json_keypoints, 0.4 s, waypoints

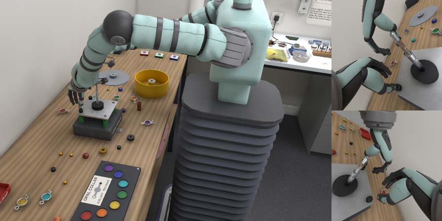R 565 52 158, 0 0 -100, 82 57 0, 24, tips 13 21 104, 20 57 105, 5 58 105. L 563 134 131, 0 0 -100, -81 58 0, 24, tips 12 -21 104, 20 -57 105, 5 -58 106. Base. Camera 99 1081 822, 10 -82 -57, -98 -17 7
{"right": {"points": [565.1, 52.2, 277.6, 546.4, 39.3, 157.6, 583.1, 64.5, 157.5], "thumb": [13.1, 20.7, 104.5], "index": [19.9, 57.5, 105.1], "middle": [5.0, 58.1, 104.9]}, "left": {"points": [563.3, 133.7, 251.4, 545.6, 146.5, 131.4, 581.1, 121.2, 131.4], "thumb": [12.2, -21.1, 104.5], "index": [20.1, -56.8, 104.9], "middle": [5.2, -57.9, 105.5]}, "base": [0.0, 0.0, 0.000]}

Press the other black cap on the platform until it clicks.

{"right": {"points": [564.5, 52.2, 278.0, 545.7, 39.2, 158.1, 582.7, 64.6, 157.9], "thumb": [13.0, 20.5, 105.1], "index": [19.9, 57.3, 105.1], "middle": [5.0, 58.1, 104.8]}, "left": {"points": [565.4, 132.9, 238.3, 547.7, 145.7, 118.3, 583.3, 120.2, 118.3], "thumb": [12.4, -21.1, 104.5], "index": [20.1, -56.9, 104.9], "middle": [5.2, -58.0, 105.5]}, "base": [-0.1, 0.0, 0.000]}
